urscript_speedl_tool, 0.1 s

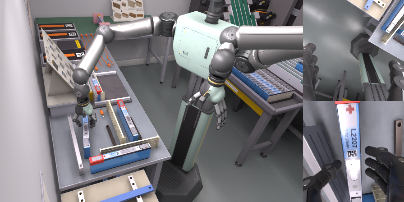R -253 935 921, 3 100 1, 97 -3 26, 42, tips 0 -31 145, 23 29 147, 0 29 147, -23 29 146. L 280 573 677, 0 100 0, -75 0 66, 126, tips 0 76 145, 23 -74 147, 0 -74 147, -23 -74 147. Base. Camera 1039, 8 62 78, 99 -12 0

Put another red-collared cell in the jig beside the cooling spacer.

speedl(in_tool([-0.002, -0.001, 0.070, 0.00, 0.00, 0.00]), a=5) # right
rq_move(170) # right
set_thumb([0.000, 0.000, 0.000]) # right
set_index([0.000, 0.000, 0.000]) # right
set_middle([0.000, 0.000, 0.000]) # right
set_ring([0.000, 0.000, 0.000]) # right
speedl(in_tool([0.000, 0.000, 0.000, 0.00, 0.00, 0.00]), a=5) # left
rq_move(0) # left
set_thumb([0.000, 0.000, 0.000]) # left
set_index([0.000, 0.000, 0.000]) # left
set_middle([0.000, 0.000, 0.000]) # left
set_ring([0.000, 0.000, 0.000]) # left
set_base([0.000, 0.000, 0.00])
